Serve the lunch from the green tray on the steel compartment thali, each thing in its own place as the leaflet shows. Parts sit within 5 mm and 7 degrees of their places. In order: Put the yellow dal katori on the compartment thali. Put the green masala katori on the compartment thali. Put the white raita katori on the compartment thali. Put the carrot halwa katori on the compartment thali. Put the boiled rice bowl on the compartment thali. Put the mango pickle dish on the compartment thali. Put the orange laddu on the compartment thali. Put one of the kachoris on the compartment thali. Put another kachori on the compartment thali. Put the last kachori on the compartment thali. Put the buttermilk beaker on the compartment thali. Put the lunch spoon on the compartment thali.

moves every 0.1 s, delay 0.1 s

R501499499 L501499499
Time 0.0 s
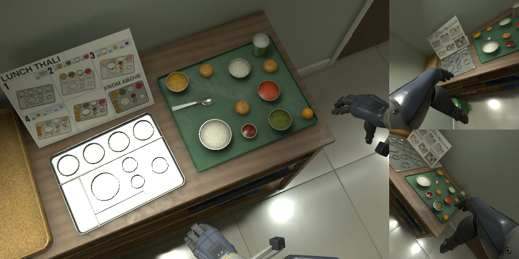C570 R608764348500600500434500575096t515488623i521606624m504606625r487607622l472604602e688760323 L515767270500600500566500425096t515512623i521394624m504394625r487393622l472396602e517759186

B502502500
B507506500
R499500499 B514512499
B520518499
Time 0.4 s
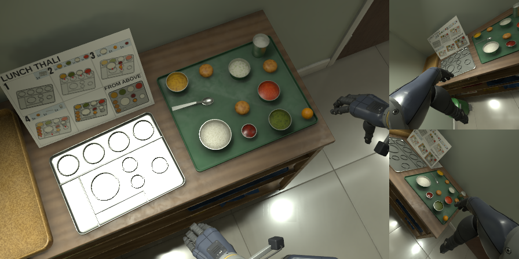C570 R606763348499600500434500575096t515488623i521606624m504606625r487607622l472604602e686759324 L514767270500600500566500425096t515512623i521394624m504394625r487393622l472396602e515759186

L495502499 B527524498
B533529498
B538534498
B541537498
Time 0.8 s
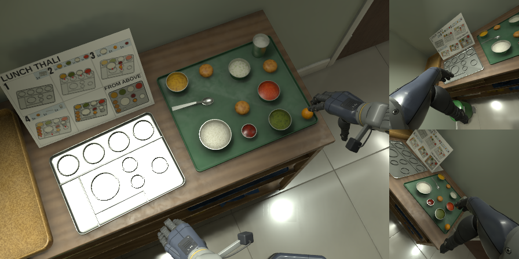C570 R589764350500600500434500575096t515488623i521606624m504606625r487607622l472604602e671759325 L496767273500600500566500425096t515512623i521394624m504394625r487393622l472396602e500759189

B545540497
B548543497
B550544497
B550545498
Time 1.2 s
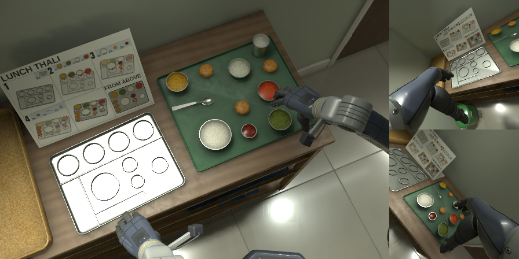C570 R563764354500600500435500576096t515488623i521606624m504606625r487607622l472604602e646760328 L469767277500600500565500424096t515512623i521394624m504394625r487393622l472396602e473759193

B550545498
B549544497
B547542497
B544539497
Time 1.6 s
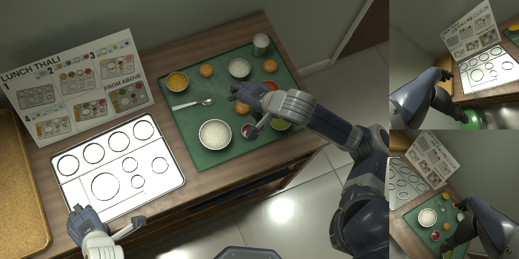C570 R534764358500600500436500576096t515488623i521606624m504606625r487607622l472604602e617760331 L439767282500600500565500424096t515512623i521394624m504394625r487393622l472396602e443759198

B541536498
B536532498
B531527498
B525522499
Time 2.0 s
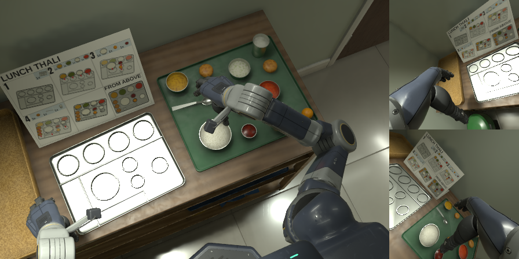C570 R512764361500600500436501577096t515488623i521606624m504606625r487607622l472604602e593760334 L417767286500600500564500423096t515512623i521394624m504394625r487393622l472396602e419759202

B519517499
B512511499
B505505500
hold
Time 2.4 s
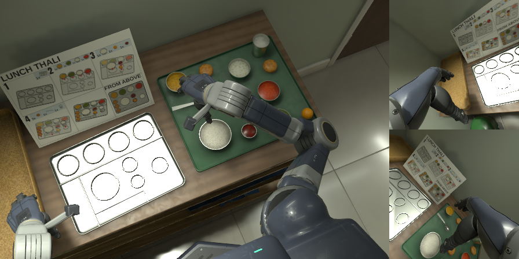C570 R502764363500600500436500577096t515488623i521606624m504606625r487607622l472604602e582760336 L407767288500600500564500423096t515512623i521394624m504394625r487393622l472396602e407759204

hold
hold
hold
hold
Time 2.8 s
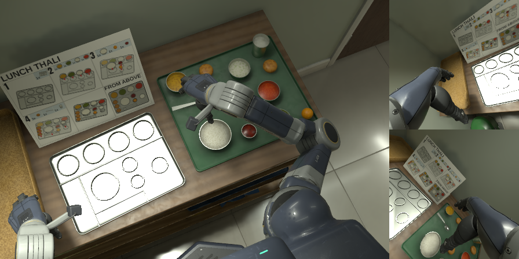C570 R504763363500600500436500577096t515488623i521606624m504606625r487607622l472604602e582760336 L408767288500600500564500423096t515512623i521394624m504394625r487393622l472396602e407759204

hold
hold
hold
hold
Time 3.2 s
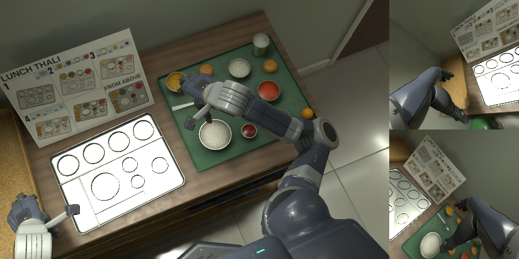C570 R503764363500600500436500577096t515488623i521606624m504606625r487607622l472604602e582760336 L407767288500600500564500423096t515512623i521394624m504394625r487393622l472396602e407759204

hold
R500503499e499503501 L500503499e500503501
R500510499e499510501 L500510499e500510501
R500517499e499517501 L501517499e500517501
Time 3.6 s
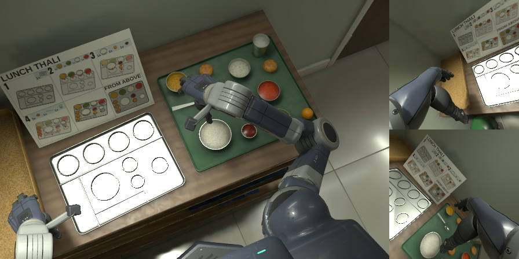C570 R503765363500600500436500577096t515488623i521606624m504606625r487607622l472604602e582760336 L408768288500600500564500423096t515512623i521394624m504394625r487393622l472396602e407760204

R501522499e500522499 L501522499e501522500
R501525499e500524498 L501525499e502524499
R501523499e500523499 L501524499e501523499
R501521499e499522500 L501521499e500521501
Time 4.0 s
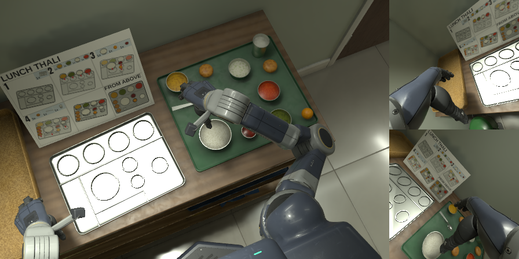C570 R503775363500600499436500577096t515488623i521606624m504606625r487607622l472604602e582769335 L408779288500600500564500423096t515512623i521394624m504394625r487393622l472396602e407769204

R501521499e499521500 L500521499e500521501
R500521499e499521500 L500520500e500521501
R500519499e499520501 L501519499e500520501
R501515499e498517503 L501516499e498518502
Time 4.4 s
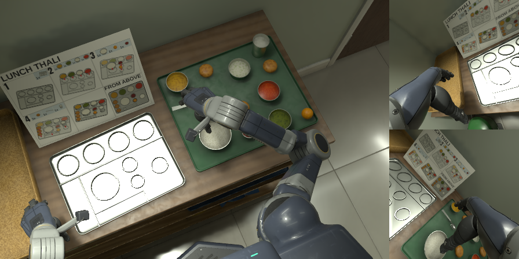C570 R503785363500600500436500577096t515488623i521606624m504606625r487607622l472604602e582779335 L407788288500600500564500423096t515512623i521394624m504394625r487393622l472396602e408779204

R501509499e498512504 L501510499e497512503
hold
hold
R501500499
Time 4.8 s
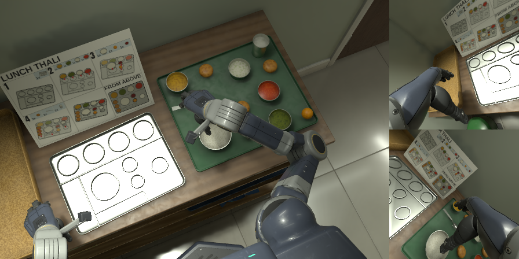C570 R503788363500600500436500577096t515488623i521606624m504606625r487607622l472604602e581785336 L408792288500600500564500423096t515512623i521394624m504394625r487393622l472396602e407784204

hold
hold
R497505508500498500500t500505501i500495501m500495500r500495500l500497502 L495500494500498500500
R494512517500495500500 L490500488500496500500
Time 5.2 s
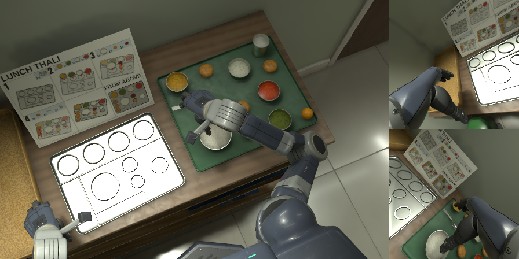C570 R503789363500600500436500577096t515488623i521605624m504606625r487607622l472604602e582785336 L407792288500600500564500423096t515512623i521394624m504394625r487393622l472396602e407784204

R491519527500492500500i500494501m500495500r500495500l500497502 L489500486500495500500
R488523536500490500500t500503501i500499500m500499500r500496500l500497502 L488500485500494500500
R486526540501490500500t500509502i500496501m500498500e492501503 L488499485500494500500
R486527541501489501500t500502500i500499500m500497500e490499505 L488499485500495500500
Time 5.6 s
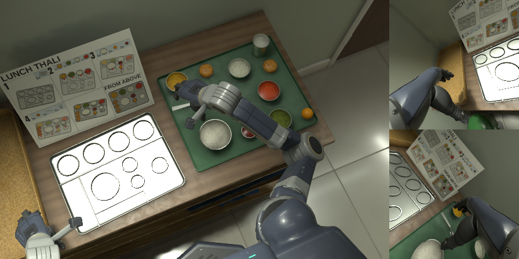C570 R498798377501600499427501568092t515494625i521599625m504601625r488600622l472600605e580787336 L402792282500600500570500429096t515512623i521394624m504394625r487393622l472396602e408785200

R486526541501489501500t500506501i500497501m500498500e486497507 L488500485500495500500
R486525541501489501500t500512501i500493501m500496500e482496509 L487500485500494500500
R486526541501489501500t500498499i500501499m500499500e478493511 L487500484500494500500
R487526540501489501500 L488500485500495500500
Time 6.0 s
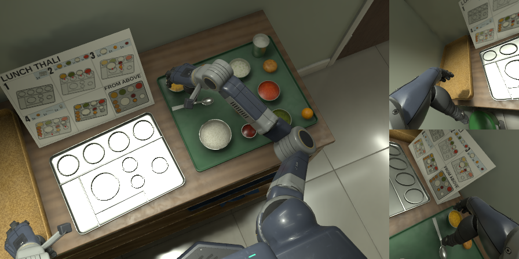C570 R492810396500600499416501554076t515504626i521594627m504598625r488599622l472599605e574785339 L396792275500600500576500435096t515512623i521394624m504394625r487393622l472396602e410786195

R488523537501490500500i500505499m500501500 L489499486500495500500
R489521531501491500500 L490499488500496500500
R493519519t500498500 L494500492500498501500
R497517509
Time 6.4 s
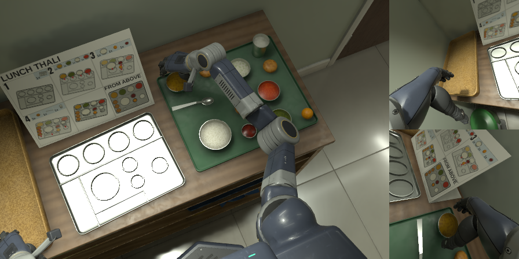C570 R487821411501600499409501542087t515496624i521599625m504598625r488599622l472599605e562780344 L391792270500600500580500440096t515512623i521394624m504394625r487393622l472396602e412787191

R500509503501500501500 L502499499
hold
hold
hold
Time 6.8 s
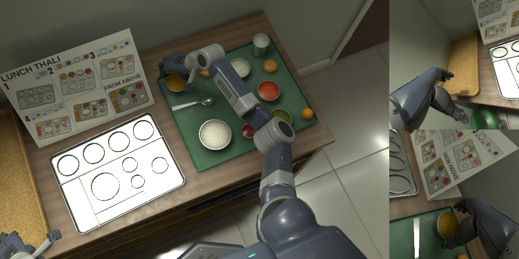C570 R487824413500600500409500542088t515495624i521598625m504598625r488599622l472599605e559781344 L391792270500600500580500440096t515512623i521394624m504394625r487393622l472396602e412787190

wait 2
R500499498
L501499498
R501499498
hold
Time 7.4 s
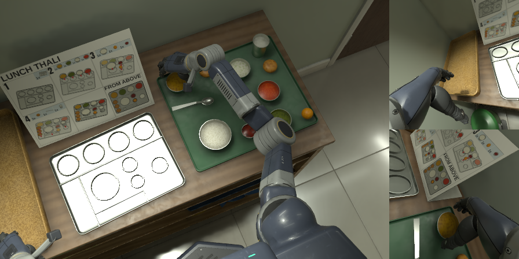C570 R487824413500600500409500542088t515495624i521598625m504598625r488599622l472599605e559781344 L391792270500600500580500440096t515512623i521394624m504394625r487393622l472396602e412787190

R501499499
hold
R500502500
R501507500
R501511499
